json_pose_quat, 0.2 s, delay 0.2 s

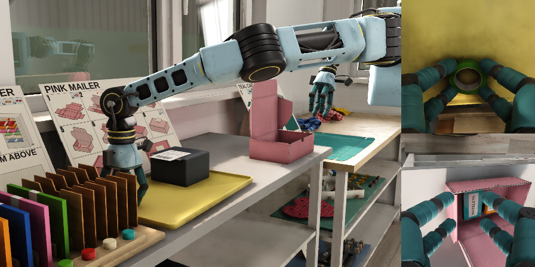R 346 -220 146, 4 41 -91, -4 91 41, 31, tips 19 -23 131, 19 24 132, -19 23 131, -19 -23 131. L 513 560 19, 0 0 -100, -100 5 0, 25, tips 19 20 130, 19 -21 130, -19 -21 130, -19 20 130. Base. Camera -130 1206 344, 55 -81 -19, -83 -56 0
{"right": {"position": [0.346, -0.220, 0.146], "rotation": [0.022, -0.016, 0.977, 0.212], "gripper": 0.031, "thumb": [0.019, -0.023, 0.131], "index": [0.019, 0.024, 0.132], "middle": [-0.019, 0.023, 0.131], "ring": [-0.019, -0.023, 0.131]}, "left": {"position": [0.513, 0.560, 0.019], "rotation": [0.002, -0.689, 0.725, 0.002], "gripper": 0.025, "thumb": [0.019, 0.020, 0.130], "index": [0.019, -0.021, 0.130], "middle": [-0.019, -0.021, 0.130], "ring": [-0.019, 0.020, 0.130]}, "base": [0.000, 0.000, 0.000]}

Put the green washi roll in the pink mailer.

{"right": {"thumb": [0.019, -0.024, 0.131], "index": [0.019, 0.024, 0.131], "ring": [-0.019, -0.023, 0.130]}, "left": {"position": [0.513, 0.560, 0.043], "gripper": 0.010, "thumb": [0.018, 0.012, 0.128], "index": [0.019, -0.007, 0.126], "middle": [-0.019, -0.007, 0.126], "ring": [-0.019, 0.006, 0.125]}}
